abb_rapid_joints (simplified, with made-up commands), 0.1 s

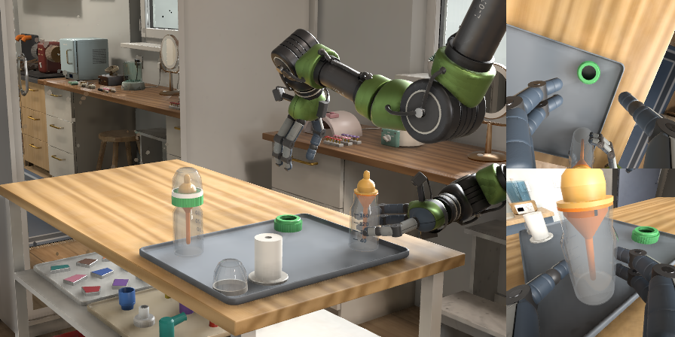R joints -24 9 50 93 -72 -24, 482 171 49, 55 82 -17, 83 -55 0, 51, tips 0 -33 145, 12 35 147, -12 35 146. L joints 2 20 87 37 -86 99, 651 208 162, 24 3 -97, 21 -98 2, 69, tips 0 44 145, 12 -42 146, -12 -42 147. Torso joints 775. Base. Camera -556 1227 497, 78 -58 -22, -60 -80 0
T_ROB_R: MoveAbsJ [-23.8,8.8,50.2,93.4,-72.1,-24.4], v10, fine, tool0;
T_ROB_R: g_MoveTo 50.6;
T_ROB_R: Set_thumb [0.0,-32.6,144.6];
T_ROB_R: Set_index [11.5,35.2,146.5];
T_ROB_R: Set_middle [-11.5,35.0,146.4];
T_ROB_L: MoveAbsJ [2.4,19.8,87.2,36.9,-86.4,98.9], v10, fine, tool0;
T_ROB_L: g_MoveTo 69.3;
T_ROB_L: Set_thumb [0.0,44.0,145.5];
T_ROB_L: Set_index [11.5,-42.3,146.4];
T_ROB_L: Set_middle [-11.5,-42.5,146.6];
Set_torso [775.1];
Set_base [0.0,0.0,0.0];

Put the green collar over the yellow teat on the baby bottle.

T_ROB_R: MoveAbsJ [-23.8,8.8,50.0,93.4,-72.2,-24.5], v10, fine, tool0;
T_ROB_R: g_MoveTo 35.9;
T_ROB_R: Set_thumb [0.0,-1.9,133.8];
T_ROB_R: Set_index [11.5,7.3,139.5];
T_ROB_R: Set_middle [-11.5,8.0,139.4];
T_ROB_L: MoveAbsJ [2.6,25.1,69.5,36.4,-77.7,103.9], v800, fine, tool0;
T_ROB_L: g_MoveTo 69.9;
T_ROB_L: Set_thumb [0.0,44.5,145.4];
T_ROB_L: Set_index [11.5,-42.7,146.4];
T_ROB_L: Set_middle [-11.5,-43.1,146.6];
